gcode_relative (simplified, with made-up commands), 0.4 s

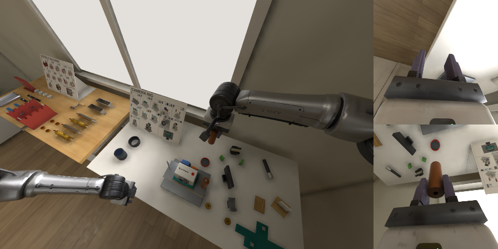R 529 -55 359, 0 0 -100, 27 96 0, 31. L 280 299 89, 0 0 -100, 100 -1 0, 44. Base. Camera 233 12 779, 59 9 -80, 16 -99 0

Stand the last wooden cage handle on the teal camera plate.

T1 G91 G1 X-46.4 Y92.2 Z-14.9 A0.0 B0.0 C0.0 S0.3
